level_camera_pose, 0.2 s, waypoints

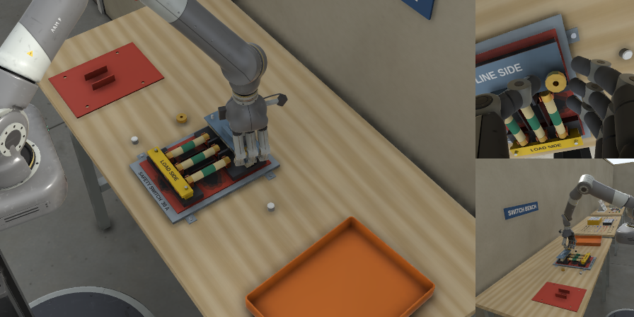R -28 1336 1200, -1 100 0, 23 0 -97, 37, tips 0 -31 176, 30 29 178, 0 29 178, -30 29 178. Base. Camera 2293, -3 75 66, 100 4 0
R493834550499600500523500403037t500500500i500500500m500500500r500500500 B500500500

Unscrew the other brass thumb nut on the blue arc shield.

R493834550500600500475500403036m500499500r500499500
